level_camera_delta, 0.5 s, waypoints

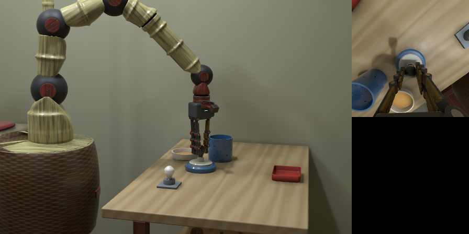R 96 443 1845, 0 100 0, -81 0 -58, 33. Camera 1404, 0 17 99, 100 0 0

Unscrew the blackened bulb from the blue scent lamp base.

R500501500500401500510
